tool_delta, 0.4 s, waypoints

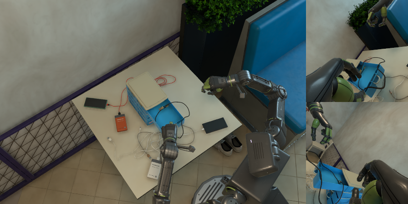R 252 1478 916, -58 81 -4, -81 -58 -7, 8, tips 18 31 106, 18 64 107, 6 43 74, -10 40 66, -21 39 59. L 65 1494 684, 0 94 33, -4 33 -94, 30, tips 15 -25 124, 24 -69 126, 7 -70 125, -10 -40 66, -22 -39 60. Base. Camera 1812, -2 86 50, 100 2 0

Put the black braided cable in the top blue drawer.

R500500500t500500500i500500500m500500500r500500500l500500499 L527500507502504508501t500500500m500500500r500500500l500500500 B500500500
